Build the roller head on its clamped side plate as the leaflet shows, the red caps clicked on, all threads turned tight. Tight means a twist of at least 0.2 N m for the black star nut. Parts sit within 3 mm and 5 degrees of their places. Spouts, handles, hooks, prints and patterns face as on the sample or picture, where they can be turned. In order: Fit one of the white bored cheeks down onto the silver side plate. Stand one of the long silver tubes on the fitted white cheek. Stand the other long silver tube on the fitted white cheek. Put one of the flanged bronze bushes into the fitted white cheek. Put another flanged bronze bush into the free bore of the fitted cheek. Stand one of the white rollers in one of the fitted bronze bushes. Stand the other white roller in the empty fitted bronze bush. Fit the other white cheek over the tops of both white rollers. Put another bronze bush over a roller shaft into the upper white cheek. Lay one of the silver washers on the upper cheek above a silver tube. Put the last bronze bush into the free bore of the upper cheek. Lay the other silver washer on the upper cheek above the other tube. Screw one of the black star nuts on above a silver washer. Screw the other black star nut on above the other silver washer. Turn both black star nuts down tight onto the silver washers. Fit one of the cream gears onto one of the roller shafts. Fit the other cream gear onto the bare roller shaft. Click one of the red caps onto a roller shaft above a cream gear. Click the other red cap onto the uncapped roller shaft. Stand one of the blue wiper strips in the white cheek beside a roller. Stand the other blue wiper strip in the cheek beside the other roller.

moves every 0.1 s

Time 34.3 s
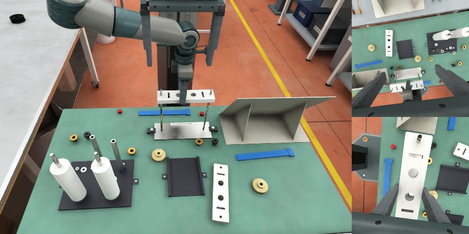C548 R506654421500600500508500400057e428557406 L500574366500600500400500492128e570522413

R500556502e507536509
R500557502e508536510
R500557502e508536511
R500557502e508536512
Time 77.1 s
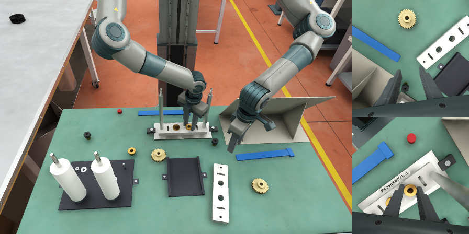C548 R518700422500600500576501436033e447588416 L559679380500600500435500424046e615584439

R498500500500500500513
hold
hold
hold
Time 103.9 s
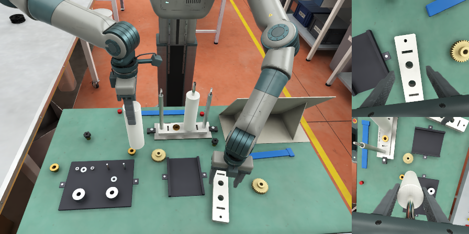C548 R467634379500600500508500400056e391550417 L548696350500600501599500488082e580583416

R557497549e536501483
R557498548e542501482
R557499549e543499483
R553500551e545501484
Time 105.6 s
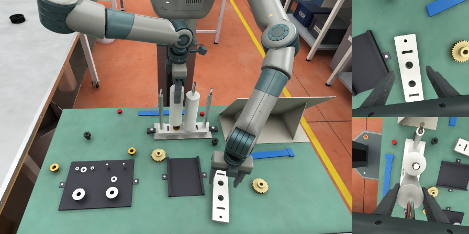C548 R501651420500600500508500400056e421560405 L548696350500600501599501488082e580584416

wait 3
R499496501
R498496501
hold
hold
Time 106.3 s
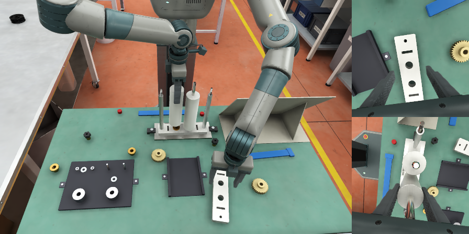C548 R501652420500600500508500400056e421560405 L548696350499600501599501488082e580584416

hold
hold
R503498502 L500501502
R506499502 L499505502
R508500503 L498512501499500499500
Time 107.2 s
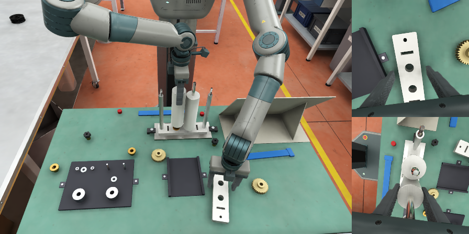C548 R503654420500600500508500400056e424562404 L547704350500600500599500488082e575590418

R500509502 L499509502
R500511502 L500505502
R500512502 L500501502499500500460
R501510502 L501499502500500500460
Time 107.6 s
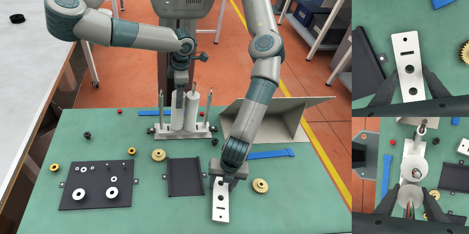C548 R503659420500600500508500400056e424565405 L547707350500600500599500488057e573593418

R501507502 L500498503500500500460
L500498503500500500490
L500498503500500500490
L501498502500500500490
hold
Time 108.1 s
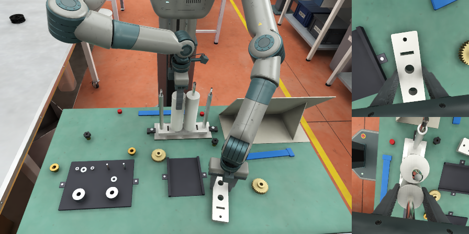C548 R503660420500600500509500400056e425567405 L547707350500600500599500488058e573593418

hold
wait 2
R501503501500500500516
hold
hold
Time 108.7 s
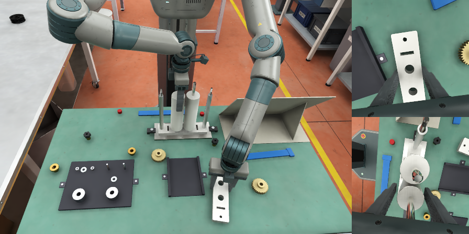C548 R503661420499600500509500400072e425568405 L547707350500600500599500488058e573594418

hold
R499496501 L500495502
R499491501 L500490502
R499481501 L500478502
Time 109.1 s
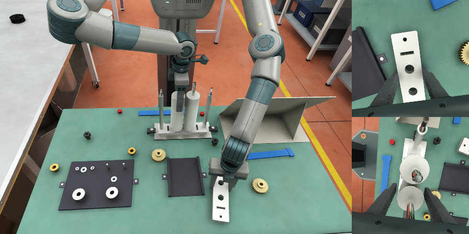C548 R503661420500600500509500400072e425567405 L547706350500600500599500488058e573593418

R500469502 L500464502499501500500
R500454502e495469499 L499450504499503500500
R500441502 L498437508500505500500
R500435501 L496431514500509500500
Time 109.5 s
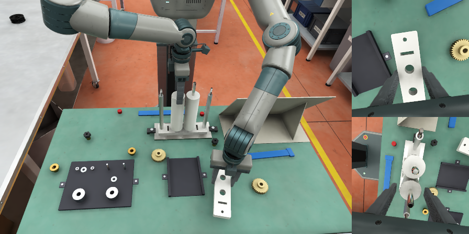C548 R503648420500600500508500400072e423559404 L547693351500600499599499485058e581580416

R500435502e495455503 L493429522501513500500
R495443499e490460505 L488433531501517500500
R488454496 L484439540501521501500
R476469490 L482444546501523500500
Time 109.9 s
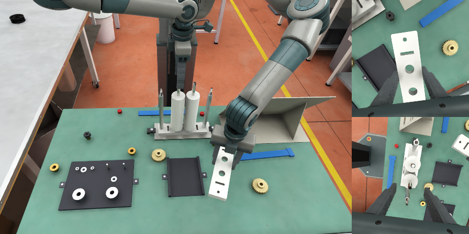C548 R502629420500600500509500400072e421545406 L544672359500600499595499468058e592560416

R464486484 L480447550501525500500e518451508
R453501478 L479448551501525500500
R444513474 L478449552501525500500
R440521472 L478451552501525500500
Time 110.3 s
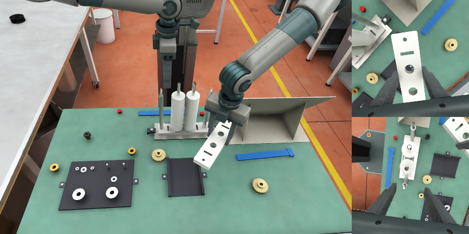C548 R489627414500600500509500400072e405544411 L538655375500600499583499444058e598544419

R439524472500501500500 L478453553500526500500
R440525472e446517525 L478455553500526500500
R440525472e449515527 L478457555501526500500
R440525472e454514527 L477459555501525500500e499470508
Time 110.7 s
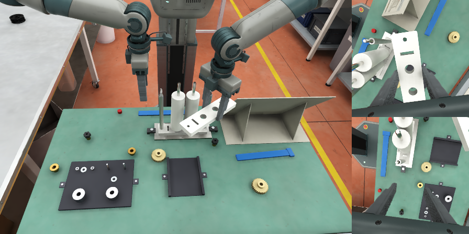C548 R469635405500600501508500400072e387550419 L532640392500600498563499422058e601531422

R439525471e458515528 L476461556501525500500e495471507
R440525471499500500486e462514527 L475464557501525500500e492471506
R439526472 L474469559501526500500e487476503
R439526472 L473478560501525500500e483482500
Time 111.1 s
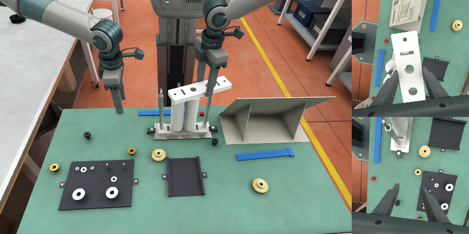C548 R448644395501600500508500400058e373554429 L524629410500600499539499408058e598521424

R440524471 L473487559501524500500e478489496
R440525471 L475497554501520500500e475495493
R441525471 L478505545501516501500e475500492
R440525472 L483509534501511501500e478504492
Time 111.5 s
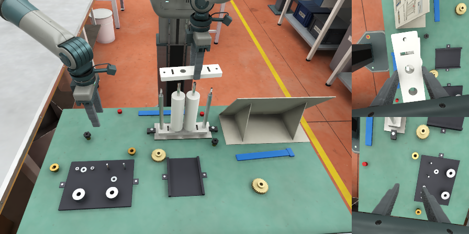C548 R428652386501600500508500400058e365558437 L516626428500600499515499401058e590518423

R441525472 L489509524500508501500e484507493
R440524472 L494506515e490507495
R441524472 Le496505497
R441525472
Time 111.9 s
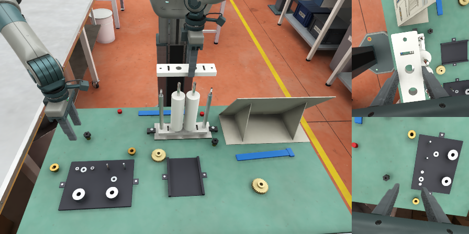C548 R408661377501600500508500400058e361562442 L513629434500600499508499400058e586519422

R442527472
R446533474
R451541477
R461548482
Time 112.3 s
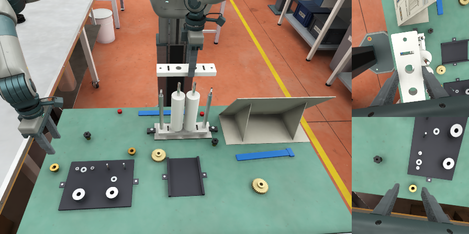C548 R391670369501600500508500400058e362568441 L513629434500600499508499400058e586519421

R472553487
R484551492
R493545496
R498535499
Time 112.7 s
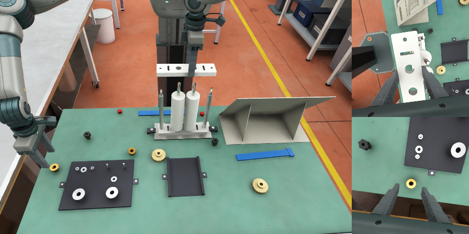C548 R381687365501600500508500400058e367578438 L513629434500600499508499400058e586519421

R500524501
R501514501
R501506501
hold
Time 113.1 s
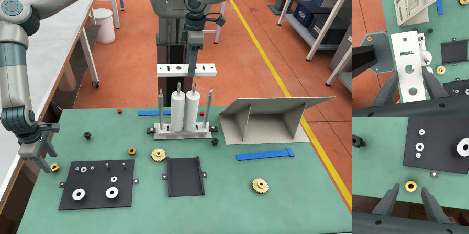C548 R381695365500600500508500400058e369582437 L513629434500600499508499400058e586519421

hold
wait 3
R502498501 L500499501
hold
R502497501
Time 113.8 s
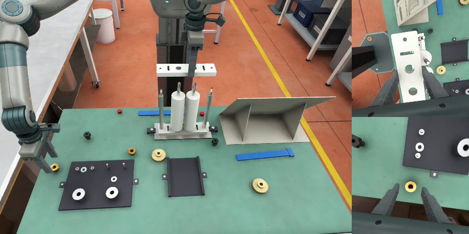C548 R381696365500600500508500400058e370582436 L513629434500600499508499400058e586520421

L501499501
hold
hold
L502499498
R501499501 L502499493
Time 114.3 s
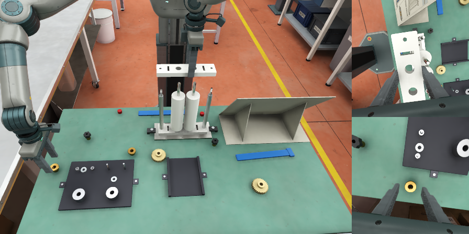C548 R381696365500600500508500400058e370582436 L513629434500600499508499400058e586520421

L504500484501500500500
L504500477
L505500473
L505500474
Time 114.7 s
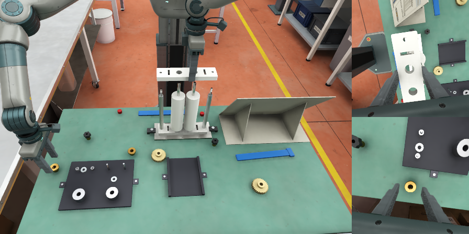C548 R381696365500600500508500400058e370582436 L514630427500600501508501400058e589522421

L504500480e504504500
L503500487e501502500
L502503494
L501508498
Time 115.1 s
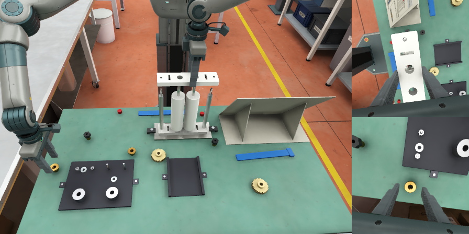C548 R381696365500600500508500400058e370582436 L515631421500600500508500400058e590522421

L501515500
R501498501 L501521501
L501521501
L500519502
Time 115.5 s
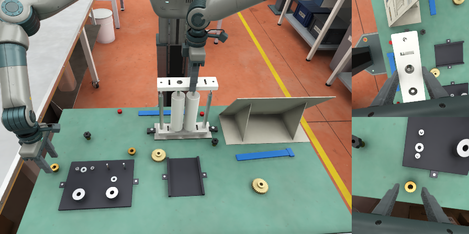C548 R381696365500600500508500400058e370582436 L515637421500600500508500400058e589527419

L500514501
L501511502
L501506502
hold
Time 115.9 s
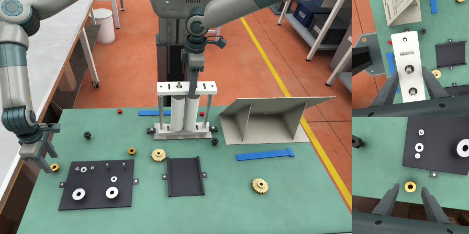C548 R381696365500600500508500400058e370582436 L515641421500600500508500400058e588530418

hold
L501499501
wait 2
R501502501 L501502501
R500507501501500500500 L501506501
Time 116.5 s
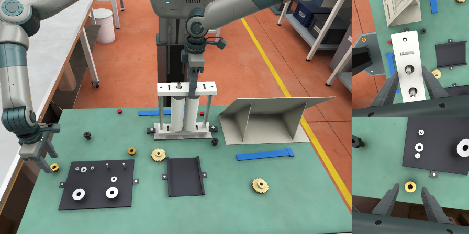C548 R381696365500600500508500400058e370582436 L515642421500600500508500400058e588531418

R500513501 L501512502
R500517501 L501515502e495511496
R501516501 L501514501e496511496
R501512502 L501511501e495508497
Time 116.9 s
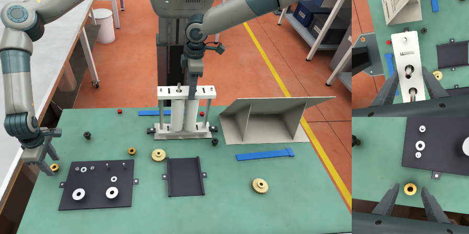C548 R381702364500600501508501400058e372586435 L514647421500600500508500400058e587534417

R501506502
hold
hold
hold
hold
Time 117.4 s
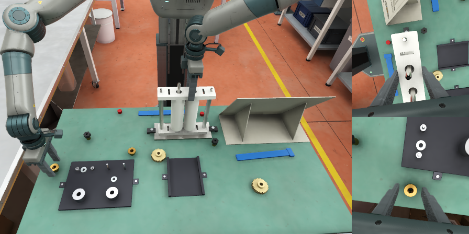C548 R381703365500600501508501400058e373587435 L515648421500600500508500400058e586534417

R501499501500500501460
R501499501500500501460
R501498501500500500460
R501498501500500500490
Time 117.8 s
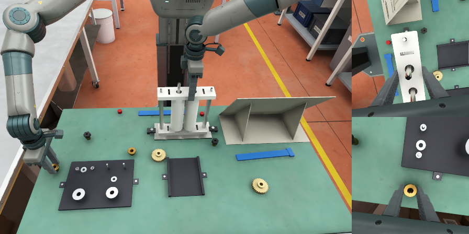C548 R381703365500600501508501400032e374587434 L515648421500600500508500400058e586534417

R501498501500500500490
R500498502500500500490
hold
hold
R501498501
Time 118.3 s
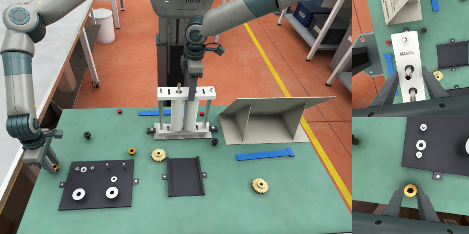C548 R381703365500600501508501400032e373587435 L515648421500600500508500400058e586534417

hold
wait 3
R501493501 L501501502500500500514
R501487501
R501474501 L501496502
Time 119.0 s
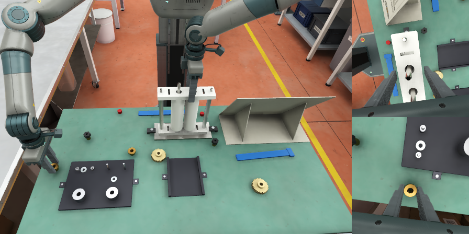C548 R381701364500600501508501400032e373586435 L515648421500600500508500400072e586535417

R502462502e489476502 L501488501
R507448503 L501476501
R511439506 L502465501
R521436510 L504458500
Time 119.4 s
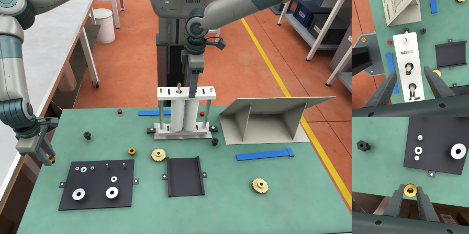C548 R383685365500600500508500400032e367576437 L515641421500600500508500400072e587531418

R531439514 L509457499e515472513
R542447518 L518467494e520480513
R550455521 L527480489e528489513
R556462523 L538497481e534503512
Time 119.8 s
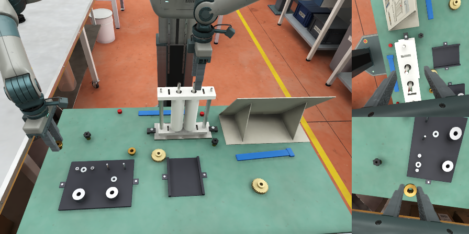C548 R394670369500600500508500400032e363567440 L519631419500600500508500400072e594523422

R559465524 L545510472e538513511
R560467525 L547521464e535521508
R560467526 L545528459e530527505
R560468525500501500500 L541536459e521531501
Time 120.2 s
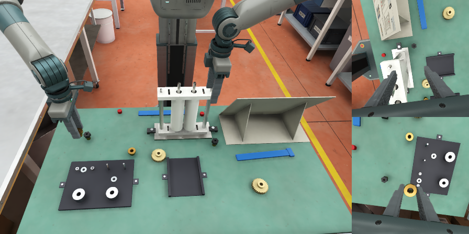C548 R413659376500600500508500400032e364561439 L533636408500600501508501400072e606528425

R560469526 L537543461e515536498
R561470526 L534549465e512538497
R561471526 L533552467e508540496
R562472526 L533554469e506542496
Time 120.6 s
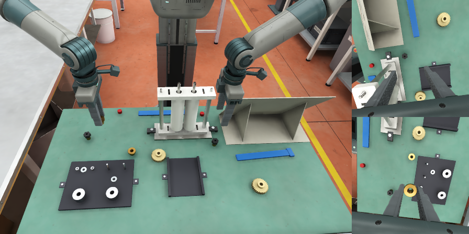C548 R436648385500600500507500400032e369557434 L545653394500600501508501400072e611540425

R562473526 L532554471e503541496
R563473526 L530551473e506545499
R562474526e539486472 L528548476e508549502
R562473526e542486472 L524540480
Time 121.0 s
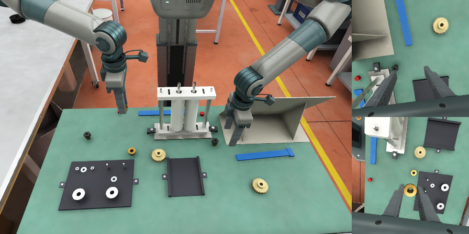C548 R454641391500600500507500400032e379553425 L553668385500600501508501400072e613554424

R562473526e544483473 L520533485
R562473527 L514522489
R562474527 L508515494
R562475528 L504507497
